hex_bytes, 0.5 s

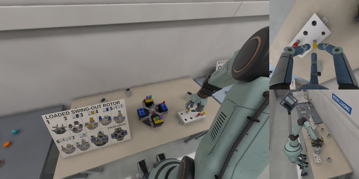R 416 573 353, 1 100 0, -50 0 87, 25, tips 0 -21 146, 18 10 147, -18 10 146. Base. Camera 683, 0 73 69, 100 0 0

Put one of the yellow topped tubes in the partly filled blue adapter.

7EE8249F9800800800EC48008597FF7A07D680184D7D5802800800800
